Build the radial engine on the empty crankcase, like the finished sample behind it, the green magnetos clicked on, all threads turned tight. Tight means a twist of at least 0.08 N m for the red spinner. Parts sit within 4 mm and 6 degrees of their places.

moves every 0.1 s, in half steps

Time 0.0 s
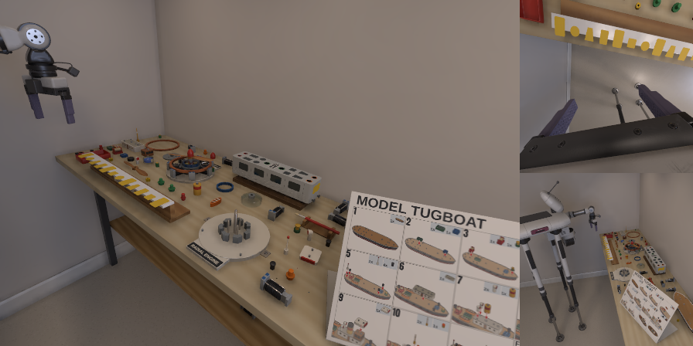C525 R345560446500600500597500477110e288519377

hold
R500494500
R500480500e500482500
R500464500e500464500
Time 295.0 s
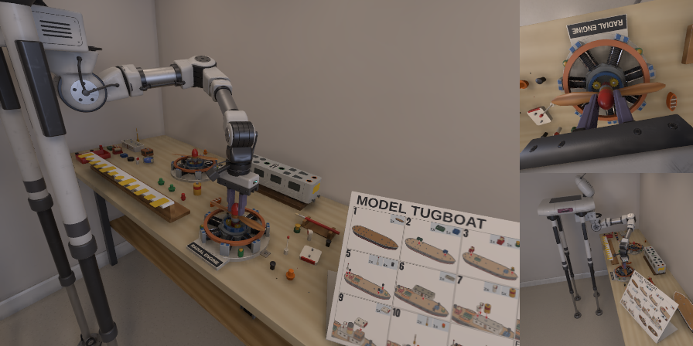C525 R494607404500600500423500563027e454517480

R500500500500620500500
R500500500498620500500
R500500500498620498500
R500500500498620498500
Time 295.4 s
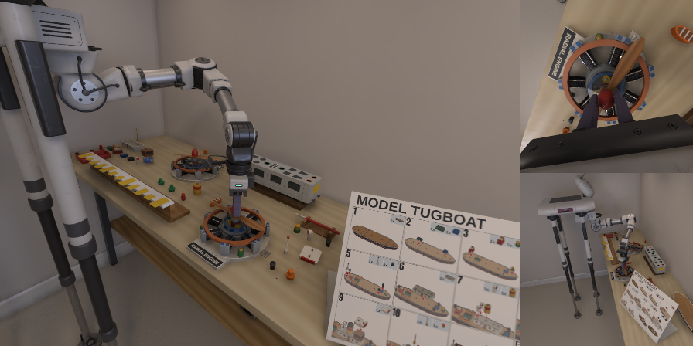C525 R494607404500600501500499600027e454518480

R500500500498620500500
R500500502500620500500
R500500502498620500500
R500500502500620500500
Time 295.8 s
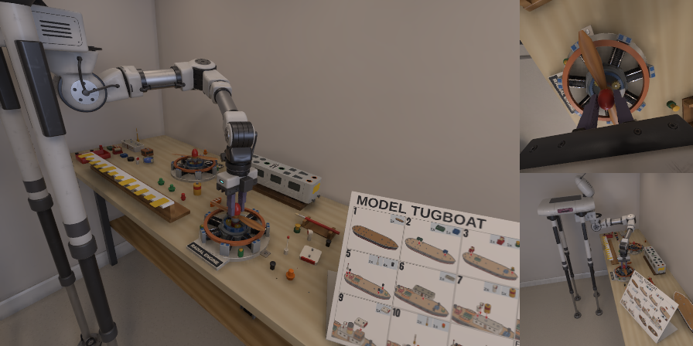C525 R494607404500600500577500564027e454519481

R500500502500620500500
R500500502500620500500
R500500502500620500500
R500500502500620500500
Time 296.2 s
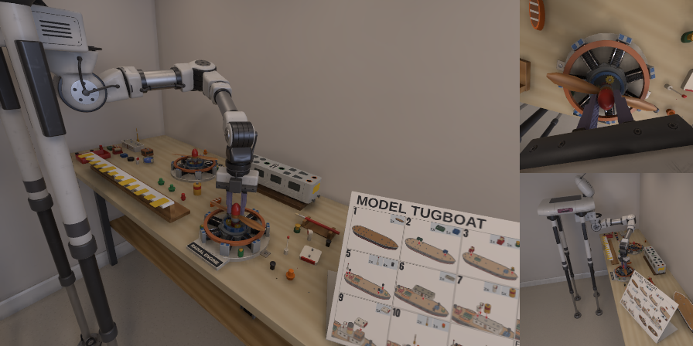C525 R493607404500600500598500481027e454520481

R502500502498620498500
R502500502498620500500
R502500502500620498500
R502500502500620498500
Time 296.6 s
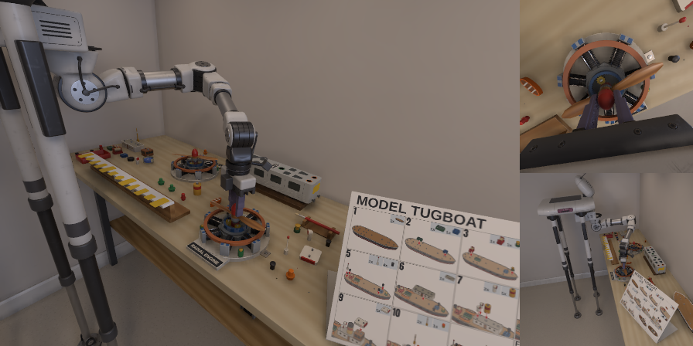C525 R493607404500600500558500418027e453521481

R502500502500620498500
R502500502498620498500
R502500500498620500500
R502498500498620498500
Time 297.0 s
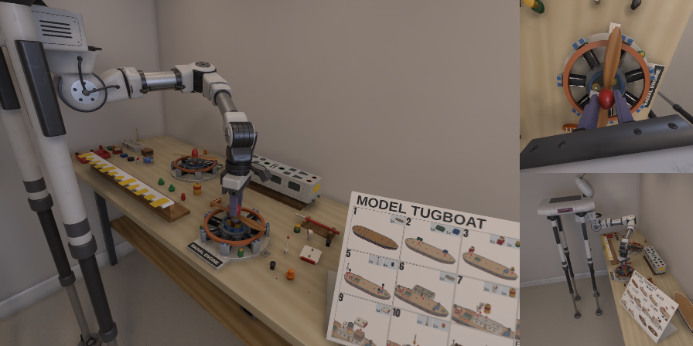C525 R493607404500600500463500407027e454522481

R502498500498612498510
R502498500500570500509
R502498500500526500500
hold
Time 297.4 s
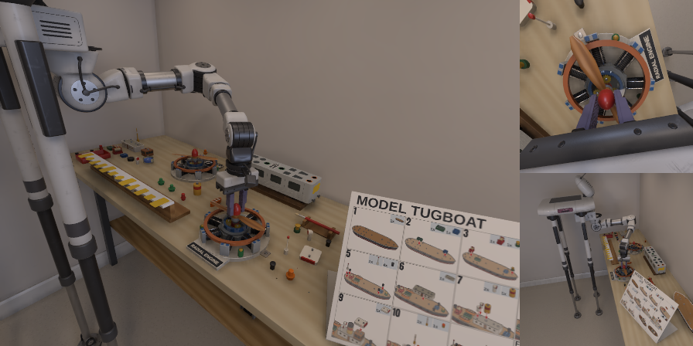C525 R494607404500600500421500439035e454522481

R500500500
hold
R498500500500492500500
R498500500500452500500
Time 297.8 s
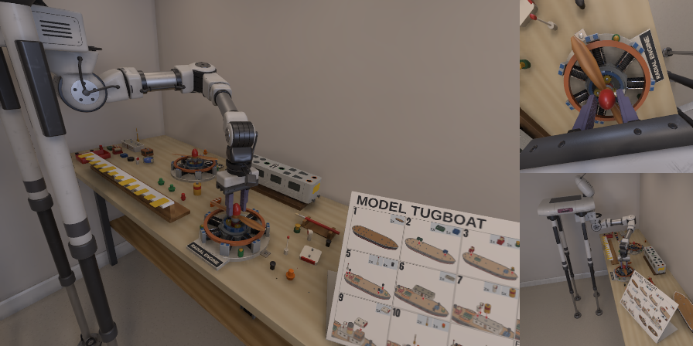C525 R494607404500600500422500437036e453522481

R500500500500408500500
R500500500500384500500
R500500500500380502500
R500500500500380502500
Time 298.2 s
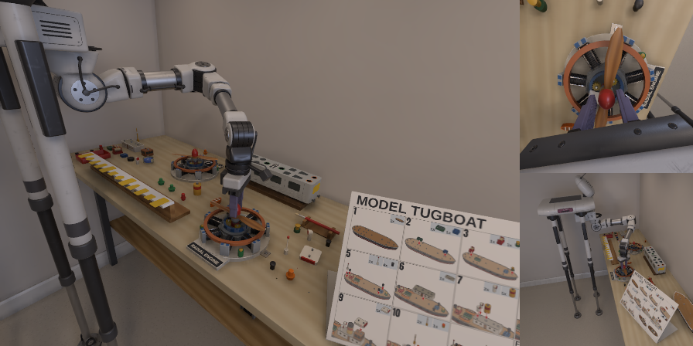C525 R493607404500600500487500401036e453521481

R500500500500380500500
R500500500500380500500
R500500500500380500500
R502500500500380500500
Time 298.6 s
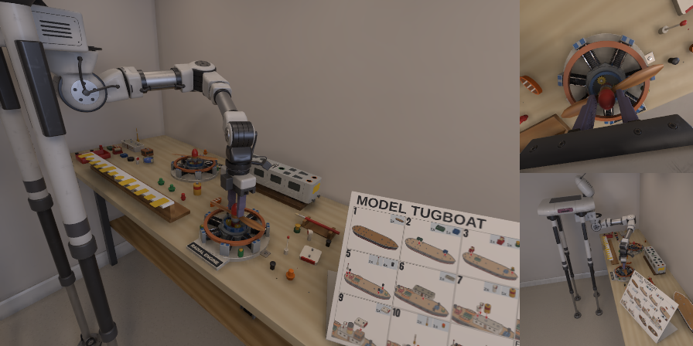C525 R493607404500600500568500427036e453521481

R500500500500380500500
R500500500500380502500
R500500500500380502500
R500500500500380500500
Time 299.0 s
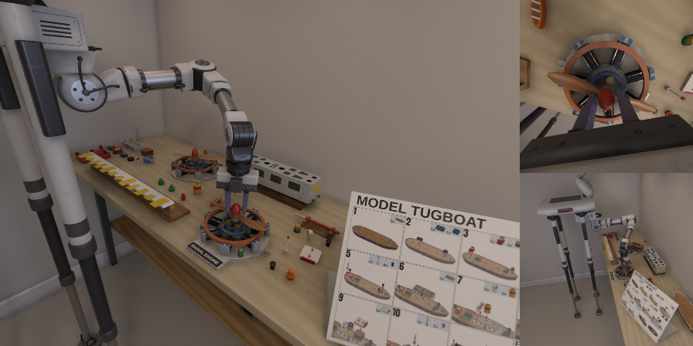C525 R494607404500600500600500506036e453520481

R500500500500380500500
R500500500500380500500
R500500500500380500500
R500500500500380500500
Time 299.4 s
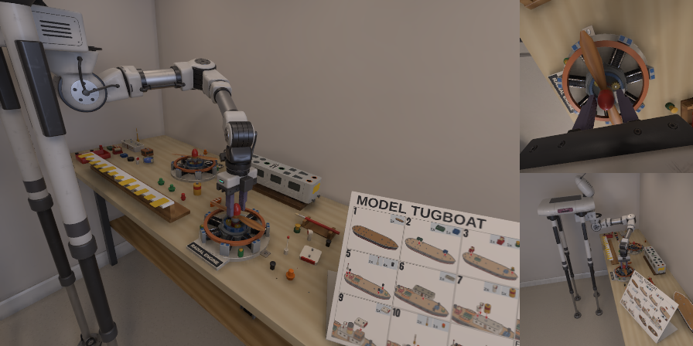C525 R494607404501600500559500581036e453519481

R500500500500380500500
R500500500500380502500
R500500500500380502500
R500500500500380500500
